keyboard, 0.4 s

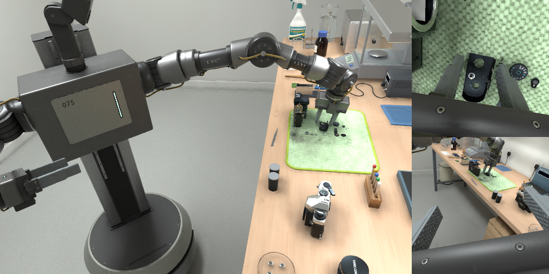R -333 387 467, 76 12 64, 63 -40 -67, 110. L 404 680 982, -11 98 18, 95 16 -27, 44. Camera 704, -6 59 81, 100 10 0

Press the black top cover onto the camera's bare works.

L> x4
